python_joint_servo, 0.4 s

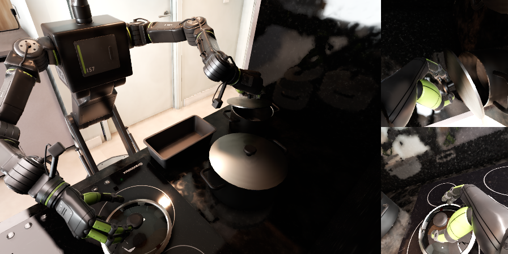R joints 55 38 -36 67 -103 44 -140, 701 -242 1001, 26 78 -57, 95 -31 1, 70, tips 15 4 124, 24 89 125, 6 90 125, -10 40 66, -22 39 60. L joints 104 20 -110 57 53 -104 44, 614 333 1081, -39 65 -66, -85 -52 -1, 26, tips 17 -26 124, 24 -62 124, 6 -71 125, -10 -42 56, -22 -42 51. Torso joints 418. Camera 1019 -324 1500, -58 53 -62, 66 75 3
right.servo_j([0.960, 0.672, -0.633, 1.167, -1.800, 0.766, -2.436])
right.gripper.move(0.070)
right.move_thumb(0.015, 0.004, 0.124)
right.move_index(0.024, 0.089, 0.125)
right.move_middle(0.006, 0.090, 0.125)
right.move_ring(-0.010, 0.040, 0.066)
right.move_little(-0.022, 0.039, 0.060)
left.servo_j([1.809, 0.349, -1.912, 0.998, 0.922, -1.822, 0.766])
left.gripper.move(0.026)
left.move_thumb(0.017, -0.026, 0.124)
left.move_index(0.024, -0.062, 0.124)
left.move_middle(0.006, -0.071, 0.125)
left.move_ring(-0.010, -0.042, 0.056)
left.move_little(-0.022, -0.042, 0.051)
torso.move(0.418)

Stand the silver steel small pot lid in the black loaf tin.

right.move_index(0.023, 0.090, 0.126)
right.move_little(-0.021, 0.039, 0.060)
left.servo_j([1.827, 0.330, -1.769, 1.008, 0.996, -1.920, 1.004])
left.gripper.move(0.011)
left.move_thumb(0.015, -0.049, 0.117)
left.move_index(0.022, -0.056, 0.122)
left.move_middle(0.006, -0.055, 0.120)
left.move_ring(-0.010, -0.043, 0.055)
